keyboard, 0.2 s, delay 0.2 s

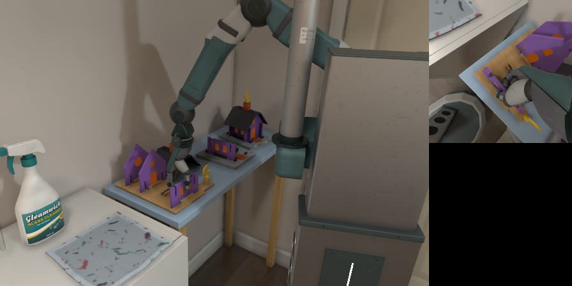R -64 546 916, 53 80 -28, -71 60 37, 0, tips 19 58 116, 23 68 96, 5 69 101. Base. Camera 582, 1 40 92, 100 -2 0

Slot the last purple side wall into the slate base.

> r16
